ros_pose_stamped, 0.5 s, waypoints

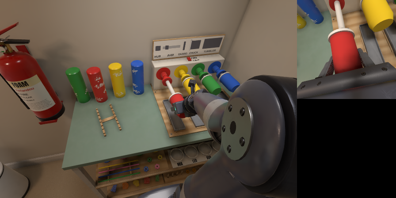R 440 -105 138, 63 -2 -77, 4 -100 6, 64. Base. Head -12 44. Camera 21 136 637, 70 -15 -69, -21 -98 0
pose: {position: {x: 0.4399, y: -0.1051, z: 0.1383}, orientation: {x: 0.942, y: 0.030, z: 0.335, w: 0.023}}
gripper: {position: 0.0636}
base: {forward: 0.0000, left: 0.0000, turn_left: 0.000}
head: {pan: -0.210, tilt: 0.768}

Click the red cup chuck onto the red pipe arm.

pose: {position: {x: 0.4541, y: -0.1095, z: 0.1291}, orientation: {x: 0.939, y: 0.006, z: 0.344, w: 0.004}}
gripper: {position: 0.0539}
